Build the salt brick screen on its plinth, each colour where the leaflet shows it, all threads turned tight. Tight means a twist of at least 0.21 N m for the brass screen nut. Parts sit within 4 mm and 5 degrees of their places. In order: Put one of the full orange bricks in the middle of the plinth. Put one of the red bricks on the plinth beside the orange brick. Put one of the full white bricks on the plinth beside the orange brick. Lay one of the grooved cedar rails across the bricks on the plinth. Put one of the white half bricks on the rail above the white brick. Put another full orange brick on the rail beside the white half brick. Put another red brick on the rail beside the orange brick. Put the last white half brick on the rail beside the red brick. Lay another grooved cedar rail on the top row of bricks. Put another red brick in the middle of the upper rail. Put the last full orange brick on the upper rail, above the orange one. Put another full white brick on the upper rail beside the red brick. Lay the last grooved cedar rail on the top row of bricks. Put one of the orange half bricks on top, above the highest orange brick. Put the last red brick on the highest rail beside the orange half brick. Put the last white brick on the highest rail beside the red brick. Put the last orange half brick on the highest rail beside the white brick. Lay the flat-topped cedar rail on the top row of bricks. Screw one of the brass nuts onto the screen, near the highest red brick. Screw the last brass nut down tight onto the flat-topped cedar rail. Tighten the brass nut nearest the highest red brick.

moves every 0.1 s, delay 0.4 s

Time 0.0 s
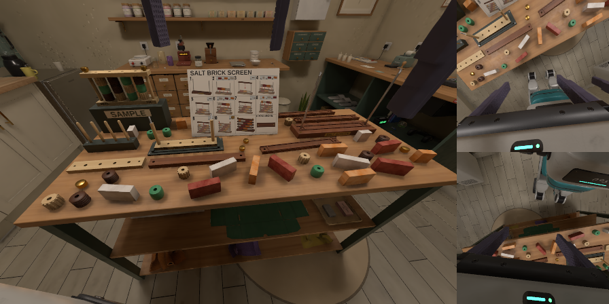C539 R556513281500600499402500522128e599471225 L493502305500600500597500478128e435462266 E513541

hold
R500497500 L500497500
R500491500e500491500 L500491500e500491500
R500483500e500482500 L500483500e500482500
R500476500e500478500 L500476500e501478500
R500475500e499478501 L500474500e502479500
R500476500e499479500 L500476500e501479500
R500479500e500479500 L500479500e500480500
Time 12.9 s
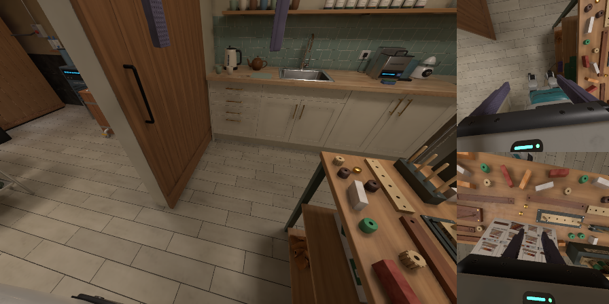C539 R654541227500600500522500598047e609493174 L493502305500600500597500478128e436462270 E513541

B450500502
B456500501
B463500501
B470500501
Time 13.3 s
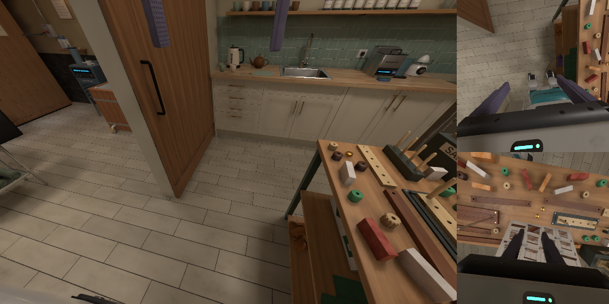C539 R654541227500600500522500598047e608493174 L493502305500600500597500478128e436462269 E513541

B476500501
B483500500
B491500500
hold
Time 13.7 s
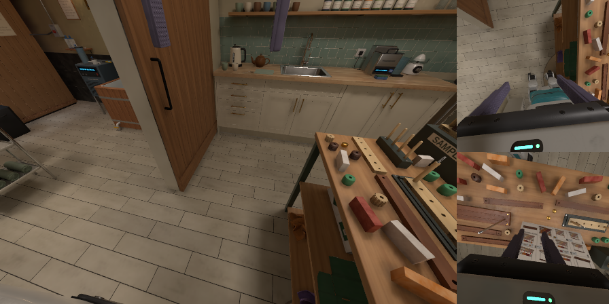C539 R654541227500600501522500598047e608493171 L493502305500600500597500478128e435462267 E513541

hold
hold
hold
hold
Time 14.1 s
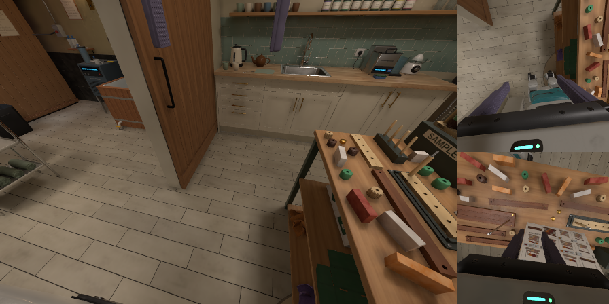C539 R654541227500600501522500598047e608493171 L493502305500600500597500478128e435462267 E513541

hold
hold
E495499
E476496
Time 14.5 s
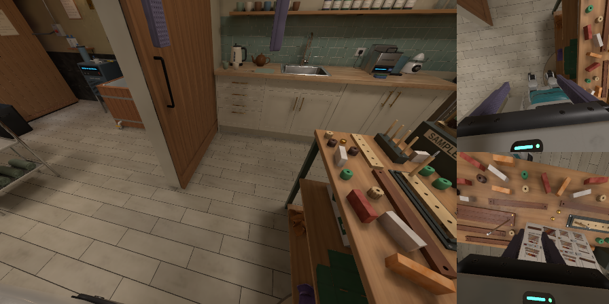C539 R654541227500600500522500598047e608493171 L493502305500600500597500478128e435462266 E513541

E447492
E414487
E385482
E363478
E350476
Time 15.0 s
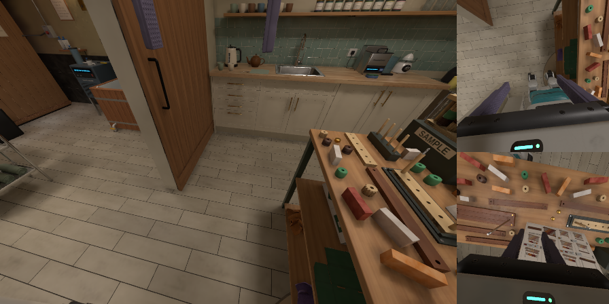C538 R654542240500600500513500599047e612493181 L487502304500600500599500486128e432462261 E508540

E347475
E356477
E374480
E402485
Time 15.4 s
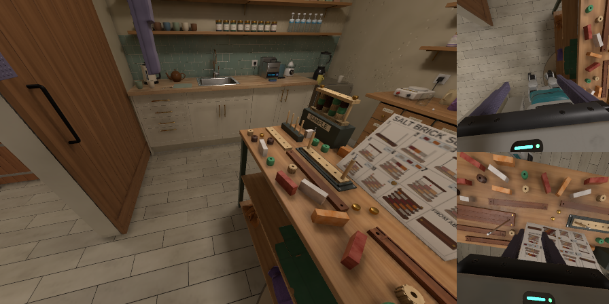C533 R617544329500600500452500588047e619495257 L444504282500600500588500548128e426464214 E472534

E436490
hold
hold
hold
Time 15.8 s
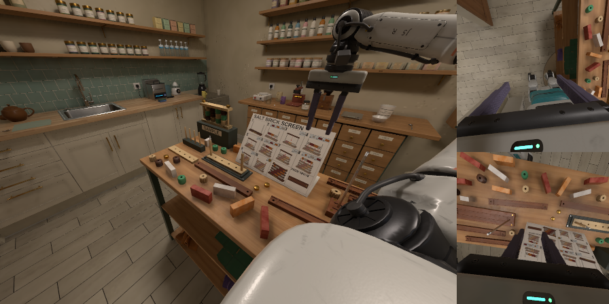C528 R555545373500600500416500555047e591497309 L425506249500600500555500583128e441466181 E444530

hold
hold
hold
hold
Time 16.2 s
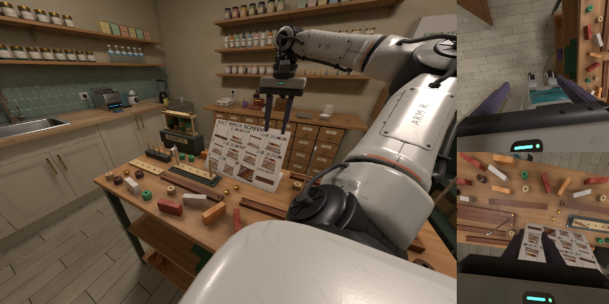C527 R538546378500600500411500545047e581498320 L423506241500600500545500589128e447466175 E437529

B496500500
B486500500
B473500499
B460500499
B450500499
B443500499
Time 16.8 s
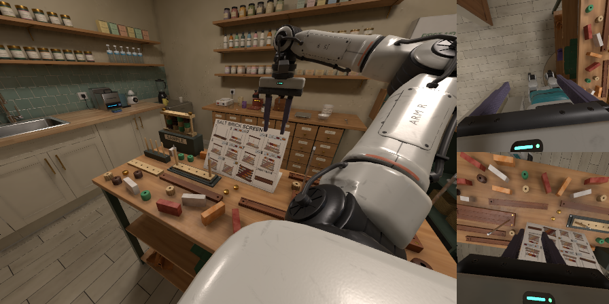C527 R538546378500600500411500545047e581498319 L423507241500600500545500589128e447466175 E437529

B439500499
B439500499
B443500498
B449500498
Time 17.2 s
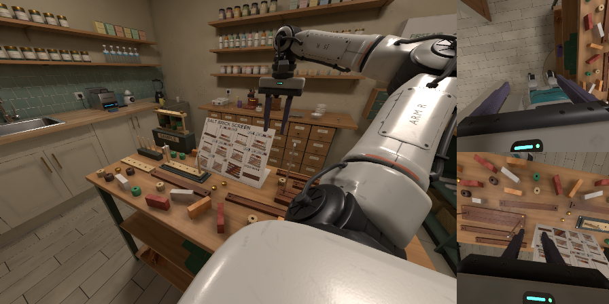C527 R538546378500600500411500545047e581498319 L423506241500600500545500589128e447466175 E437529

B459500499
B471500500
B484500500
hold
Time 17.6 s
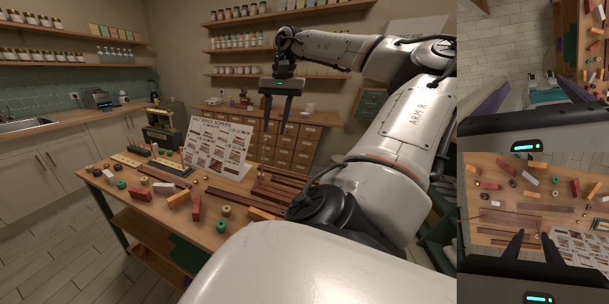C527 R538546378499600500411499545047e580498320 L423506241500600500545500589128e446466175 E437529

hold
hold
hold
hold
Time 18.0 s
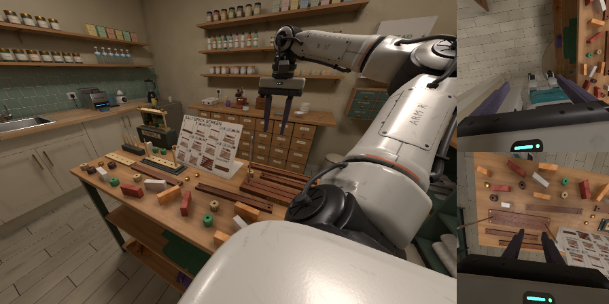C527 R538546378499600500411499545047e580498320 L423506241500600500545500589128e446466175 E437529

hold
hold
R496509496500507500500
R493519491500516499500
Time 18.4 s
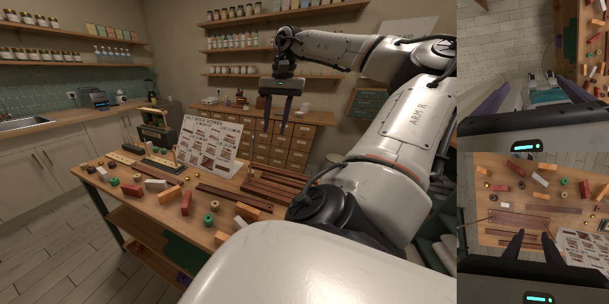C527 R538546378500600500411500545047e580498320 L423506241500600500545500589128e446466175 E437529

R490527488500522499500
R487533486500526500500
R486536484500529501500
R486537483500531501500e503501496
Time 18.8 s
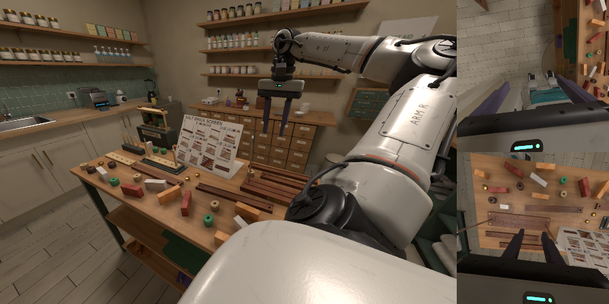C527 R536551376501600500419501558047e581497319 L423506241500600500545500589128e447466175 E437529

R486537483500531501500e503505501
R485538483500531501500e500502502
R485538484500531500500
R485537483500531500500
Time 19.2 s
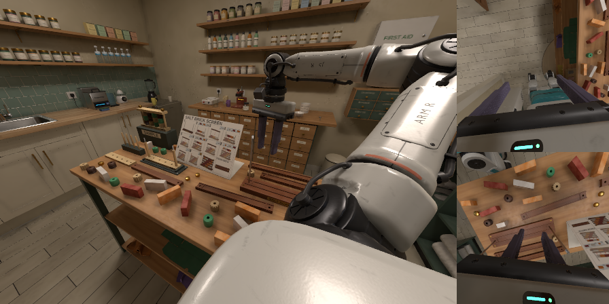C527 R531565370501600500447501585047e583497316 L423506241500600500545500589128e447466175 E437529

R485537483500531501500
R486537484500531501500
R486536484500530501500
R486534485500528501500
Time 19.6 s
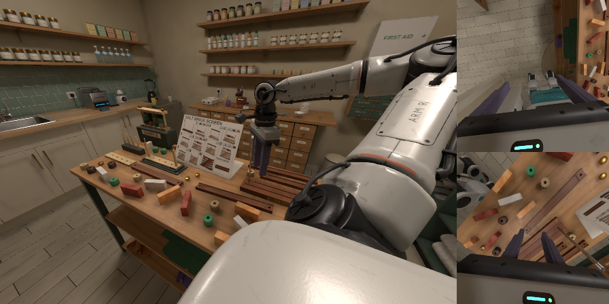C527 R524582362501600500491501600047e581496318 L423506241500600500545500589128e447466175 E437529

R489528487500523501500
R492521490500517500500
R495511495500510500500
R498503499
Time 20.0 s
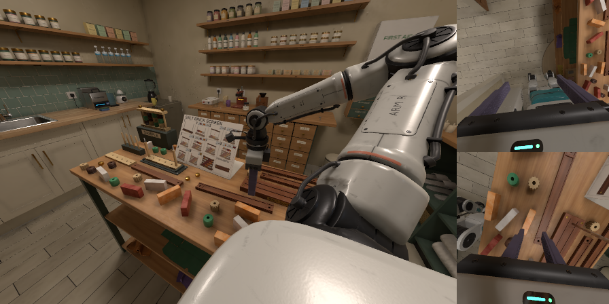C527 R518598355500600499535500594047e575494323 L423506241500600500545500589128e447466175 E437529

hold
hold
hold
hold
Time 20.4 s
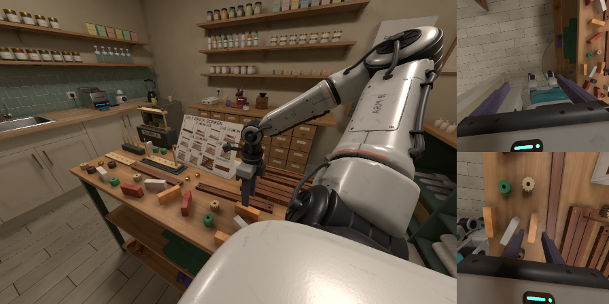C527 R516604353501600499550500587047e571494326 L423506241500600500545500589128e447466175 E437529

hold
R500500501
hold
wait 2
R500511500
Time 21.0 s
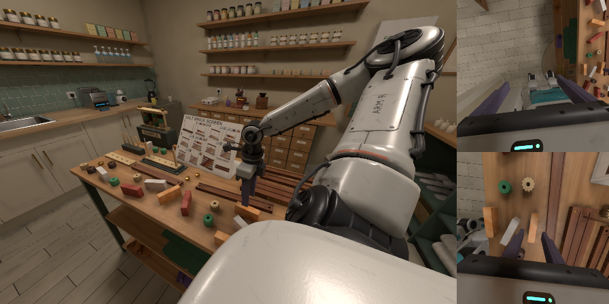C527 R516604353500600500550500587047e572494326 L423506241500600500545500589128e447466175 E437529

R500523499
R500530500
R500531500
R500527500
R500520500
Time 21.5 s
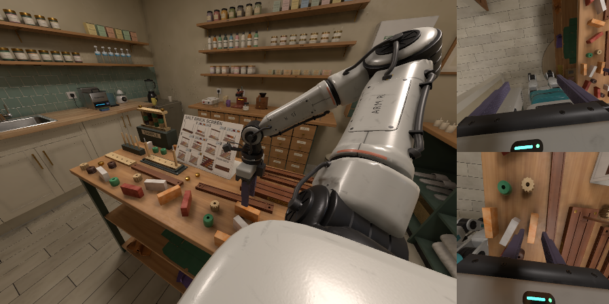C527 R516608353500600499550500587047e570496328 L423506241500600500545500589128e447466175 E437529

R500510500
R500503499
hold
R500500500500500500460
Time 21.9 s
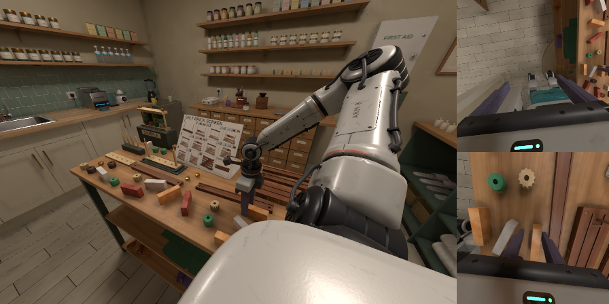C527 R516619353501600499550500587047e567501335 L423506241500600500545500589128e447466175 E437529

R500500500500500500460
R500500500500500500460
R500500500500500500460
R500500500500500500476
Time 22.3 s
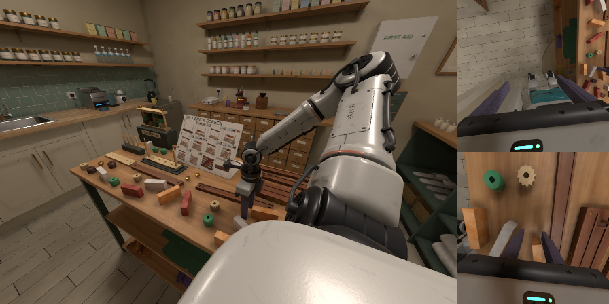C527 R516621353501600500550500587047e567501335 L423506241500600500545500589128e447466175 E437529

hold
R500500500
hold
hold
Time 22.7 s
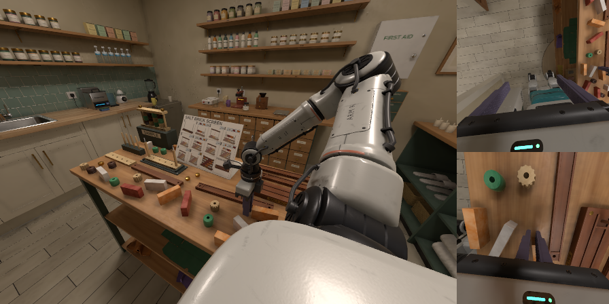C527 R516621353501600500550500587004e567501335 L423506241500600500545500589128e447466175 E437529

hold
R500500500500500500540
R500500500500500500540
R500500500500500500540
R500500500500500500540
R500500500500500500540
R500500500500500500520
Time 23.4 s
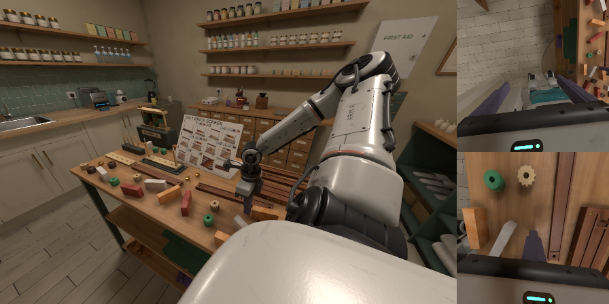C527 R516621353501600500550500587000e567501335 L423506241500600500545500589128e447466175 E437529

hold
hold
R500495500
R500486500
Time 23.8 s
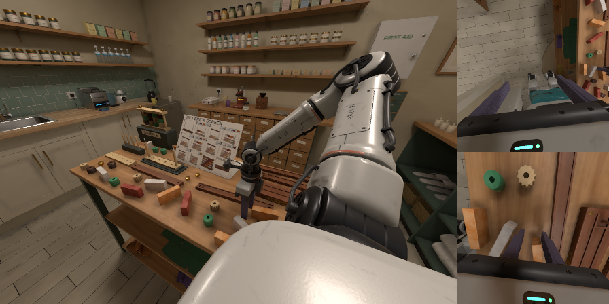C527 R516621353501600500550500587047e567501335 L423506241500600500545500589128e447466175 E437529

R500475500
R500467500
R500463500
R500463500
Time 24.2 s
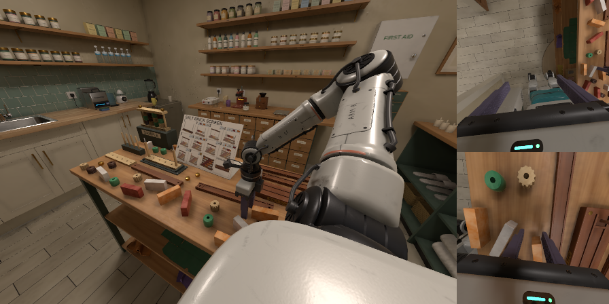C527 R516618353501600500550500587047e568500333 L423506241500600500545500589128e447466175 E437529

R500467500
R500474500
R500483500
hold
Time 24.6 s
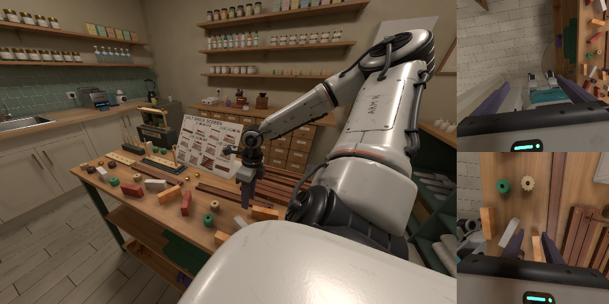C527 R516603353500600500550500587047e572493325 L423506241500600500545500589128e447466175 E437529

hold
hold
hold
hold
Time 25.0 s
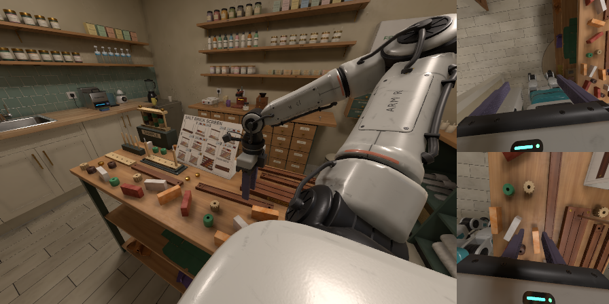C527 R516595353500600500550500587047e573491321 L423506241500600500545500589128e447466175 E437529

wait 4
R510504499500496500500
R520510497500492500500
R527514495500489500500
R530516494500488500500
R528514495500489500500
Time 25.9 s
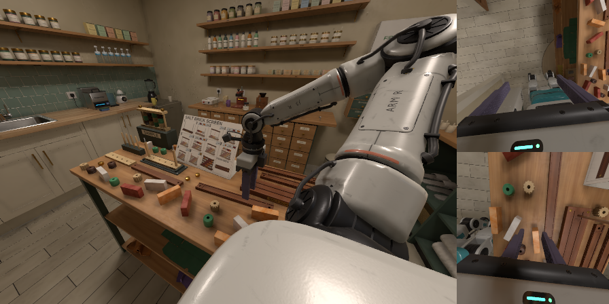C527 R519596352500600499546500589047e574492320 L423506241500600500545500589128e447466175 E437529

R522511495500491500500
R512506498
R504502499500498499500
R500500500
